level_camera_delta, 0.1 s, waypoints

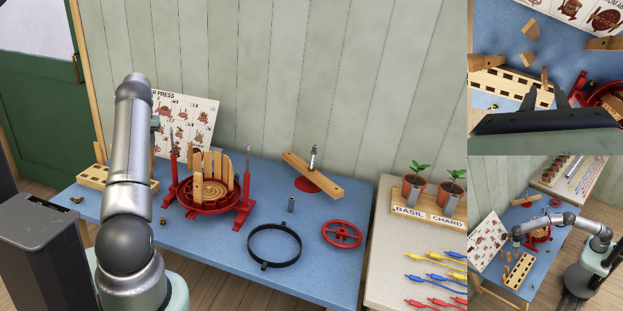R -324 667 1190, 0 100 0, 100 0 2, 34. Base. Camera 832, 1 51 86, 100 -2 0

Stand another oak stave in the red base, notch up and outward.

R501519500500499500500 B500501500
